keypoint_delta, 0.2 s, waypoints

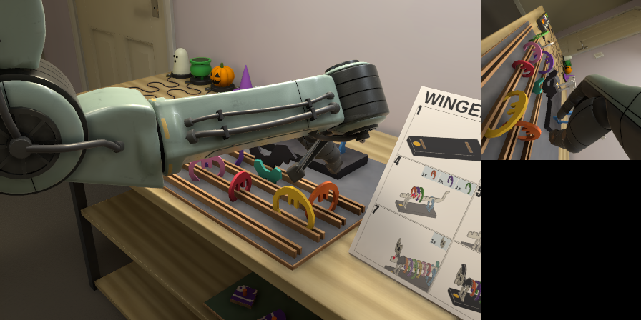R 138 341 695, 39 81 43, -49 -22 84, 13, tips 19 33 149, 21 78 150, 8 53 90, -14 48 79. Base. Camera 464, 0 44 90, 100 1 0

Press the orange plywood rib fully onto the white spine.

R500504493502501498495499505t500500500i500500500m500500500r500500500 B500500500
